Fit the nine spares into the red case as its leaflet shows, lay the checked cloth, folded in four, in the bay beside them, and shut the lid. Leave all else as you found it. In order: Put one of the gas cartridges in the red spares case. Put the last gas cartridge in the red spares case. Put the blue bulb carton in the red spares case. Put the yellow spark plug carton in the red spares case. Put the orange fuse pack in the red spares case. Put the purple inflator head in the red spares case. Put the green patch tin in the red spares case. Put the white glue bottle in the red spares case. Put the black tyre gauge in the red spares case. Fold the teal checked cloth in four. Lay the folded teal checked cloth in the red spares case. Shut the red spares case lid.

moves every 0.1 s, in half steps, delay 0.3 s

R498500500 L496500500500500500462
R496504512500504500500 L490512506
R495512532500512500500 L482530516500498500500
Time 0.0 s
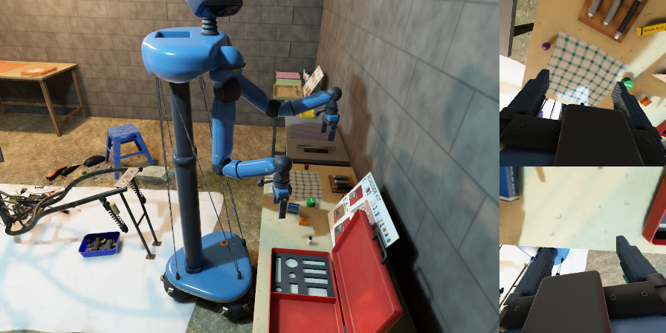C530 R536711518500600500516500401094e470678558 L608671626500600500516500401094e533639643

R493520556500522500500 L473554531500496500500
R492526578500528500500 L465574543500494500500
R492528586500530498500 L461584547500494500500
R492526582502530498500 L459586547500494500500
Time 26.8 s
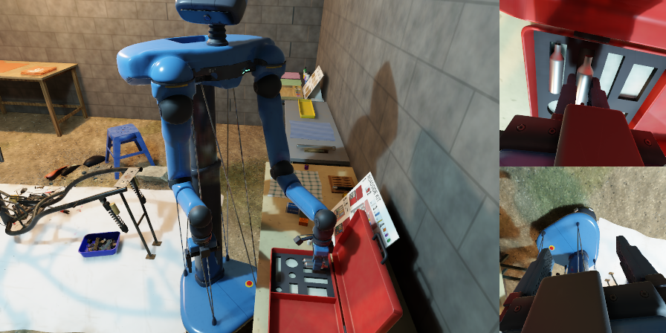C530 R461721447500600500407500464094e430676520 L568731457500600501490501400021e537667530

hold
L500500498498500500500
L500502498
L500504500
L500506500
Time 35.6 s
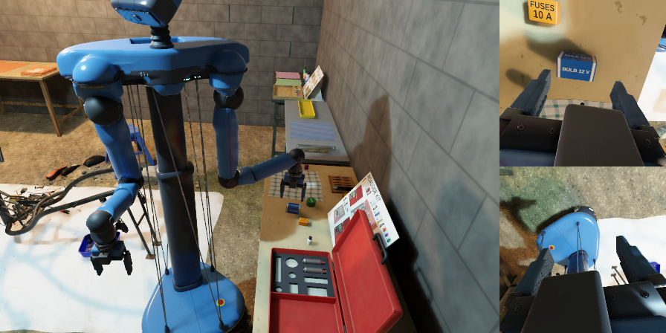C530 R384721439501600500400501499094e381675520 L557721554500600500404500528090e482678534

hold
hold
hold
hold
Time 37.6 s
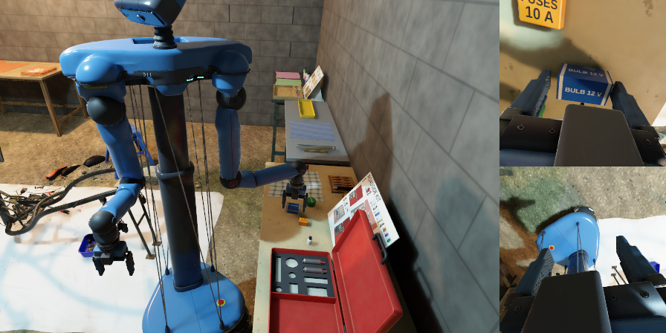C530 R385720439500600500400500499094e381675519 L560737553500600500403500524090e482678534

hold
hold
hold
L500500502500500500490
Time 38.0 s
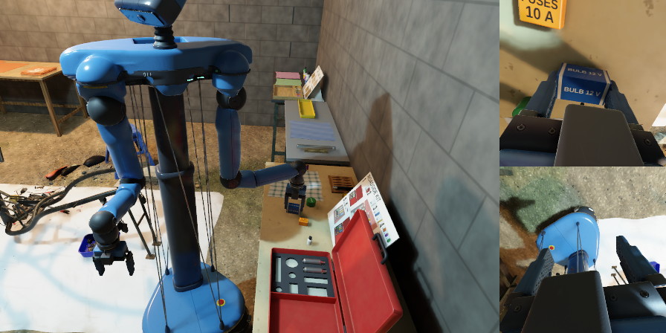C530 R385720439500600500400500499094e381675519 L560737553500600500403500524068e482678534

L498500504
hold
L498502502
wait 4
L500478502
L500454500
L500432488500498500500
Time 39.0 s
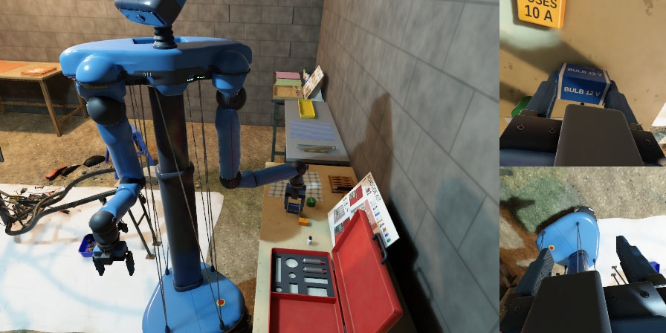C530 R385720439500600500400500499094e381675519 L560737553500600500403500524067e482678534

L501424470
L503448440500498502500
L504480412
L506496400498496500500
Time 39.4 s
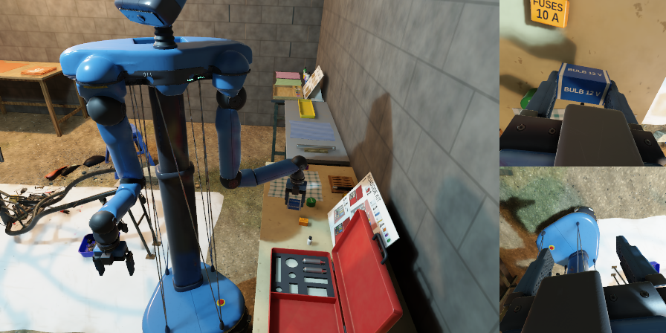C530 R385720439500600500400500499094e381675519 L560727552501600500403501524067e482678534

L504500398
L504500398498496500500
L504500398498496500500
L506500398498496500500
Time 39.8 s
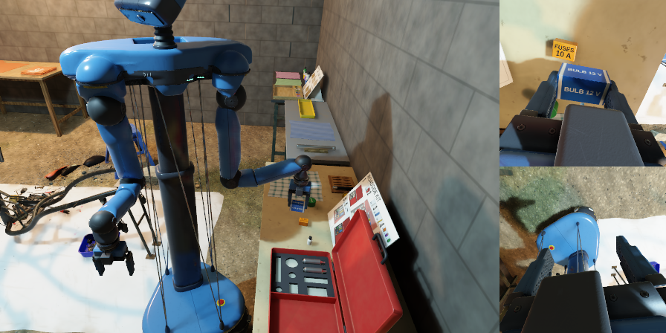C530 R385720439500600500400500499094e381675519 L561720535500600501402500522067e482678534

L506500398498496500500
L506498398498496500500
L504498398498496500500
L504498396498496500500
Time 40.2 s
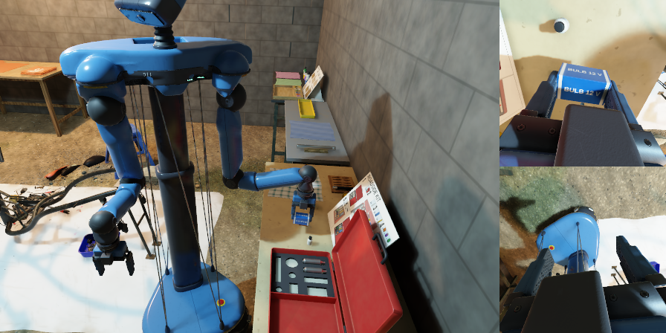C530 R385720439500600500400500499094e381675519 L562720512500600501402500519067e486678533

L506498396498496500500
L506500398
L504500398498496500500
L504498398
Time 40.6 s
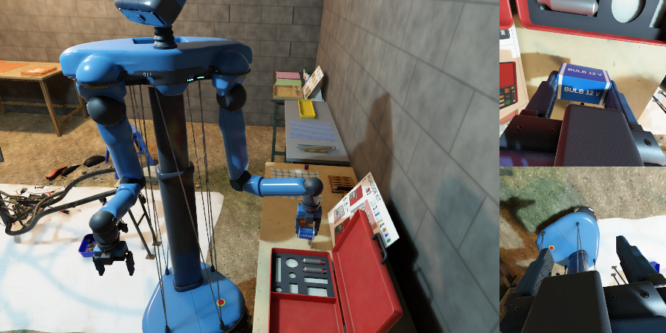C530 R385720439500600500400500499094e381675519 L563719489500600501401500516067e494678528

L506496398498496500500
L506498398
L504498398498496500500
L504500402
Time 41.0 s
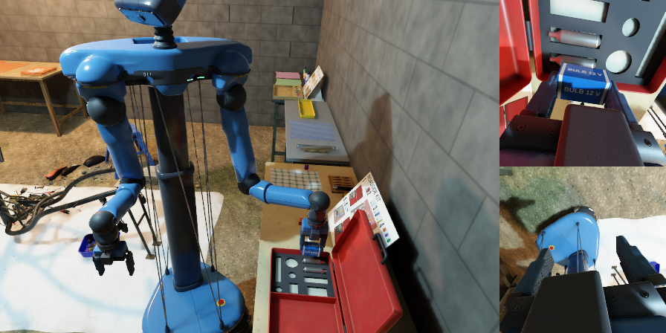C530 R385720439500600500400500499094e381675519 L564719463500600500401500513067e505674514

L504506408498496500500
L503528438
L501548468
L500550490
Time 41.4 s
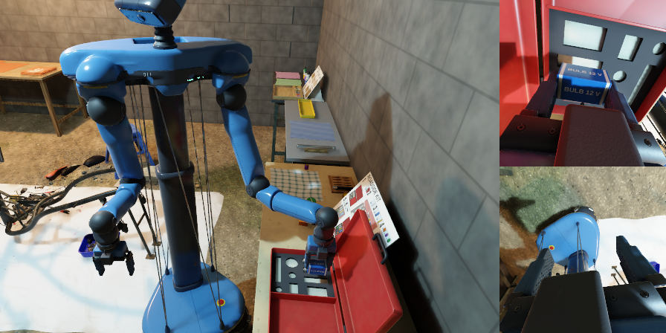C530 R385720439500600500400500499094e381675519 L565719443500600500401500511067e511668503

L500536502
L500518504
hold
hold
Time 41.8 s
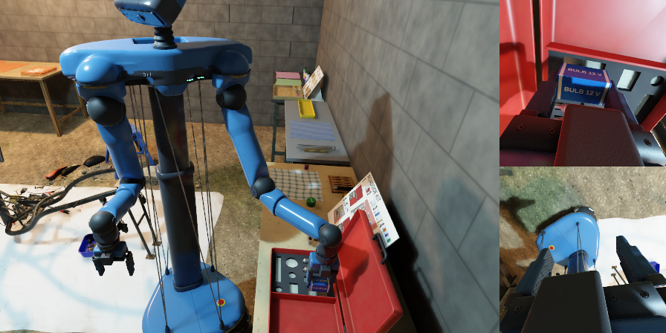C530 R385720439500600500400500499094e381675519 L566728433499600500400499510067e515664496

hold
L498500504
L498502504498500498500
L496504500492500494500
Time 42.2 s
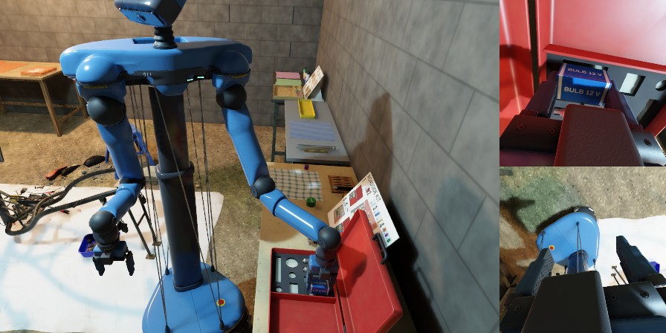C530 R385720439500600500400500499094e381675519 L566730433500600500400500510067e515664496

L496506500490500494500
L496508502490500494500
L496506504490500496500
L496504506
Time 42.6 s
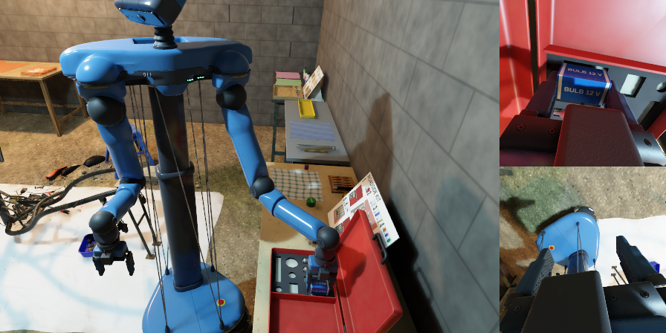C530 R385720439500600500400500499094e381675519 L566731433502600497400502510067e513666498

L498502504502500500500
L498506502508500502500
L500508500512500504500
L500508500512500506500
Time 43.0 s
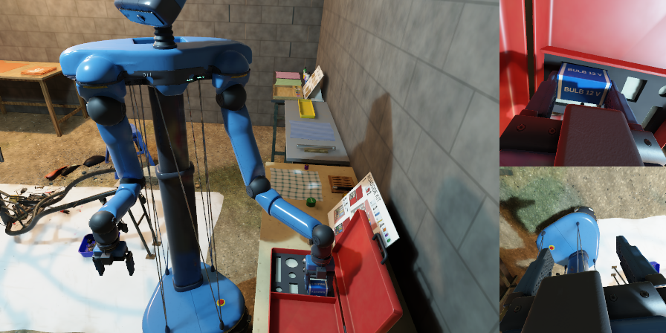C530 R385720439500600500400500499094e381675519 L565732434504599491401505509067e511668501

L500508500510500506500
hold
hold
L496502504500500500510
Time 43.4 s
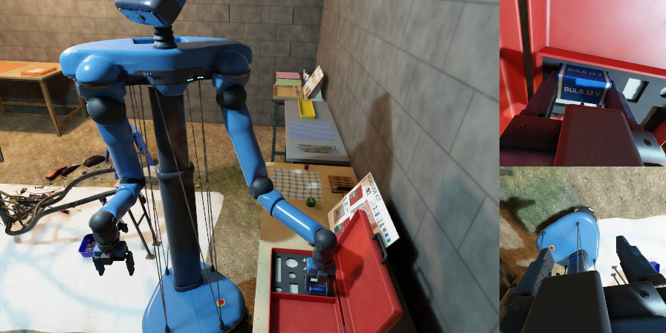C530 R385720439500600500400500499094e381675519 L565734433501600499400502510067e514665497

L498502504500500500509
L498502504
hold
hold
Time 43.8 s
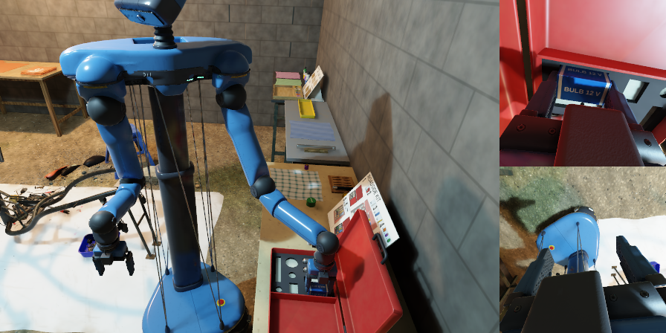C530 R385720439500600500400500499094e381675519 L565734433500600501400500509067e515664496

L498484502
L498462502
L498446518500498500500
L499440544500496500500
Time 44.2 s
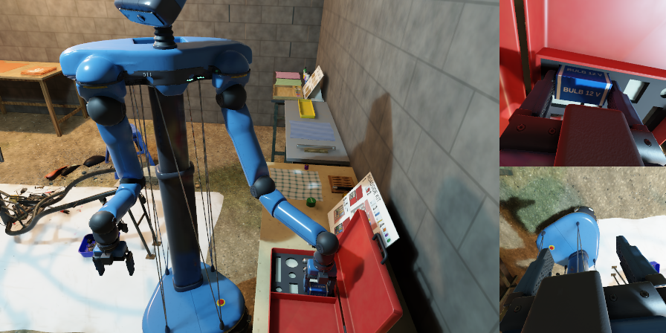C530 R385720439500600500400500499094e381675519 L565735433500600501400500509076e514664496

L499456572500492500500
L500482594500490500480
L500498606500488502500
L500502608502488502500
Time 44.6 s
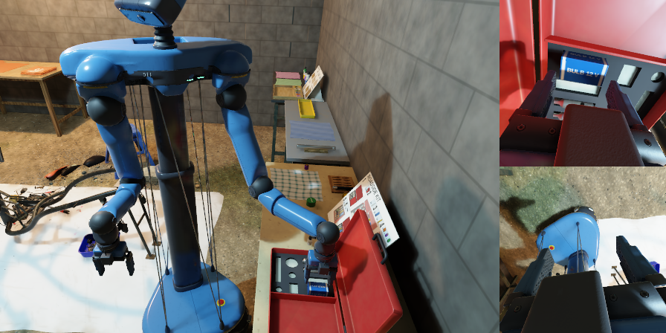C530 R385720439500600500400500499094e381675519 L565724437501600500400501508076e512667500

L500502608502488500500
L500502608500488500500
L500502606500488500500
L498502606502488500500
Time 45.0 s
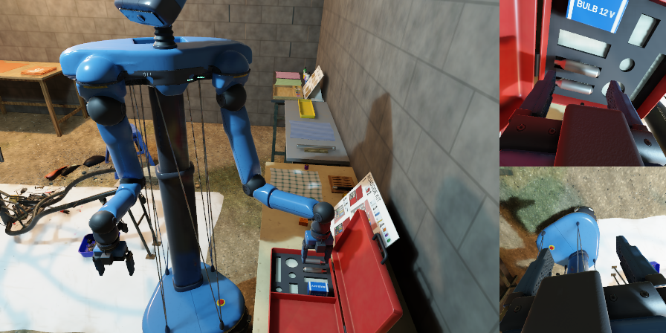C530 R385720439500600500400500499094e381675519 L566722459500600500400500500076e506673513

L498502608502488500500
L500502608500488500500
L500500602500488500500
L500500594502490500500
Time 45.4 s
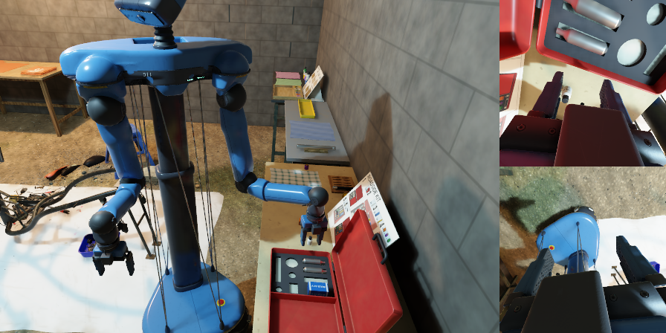C530 R385720439500600500400500499094e381675519 L566722482500600500400500491056e498677525

L500502578502492500500
L501502554500494500500
L501500530500496500500
hold
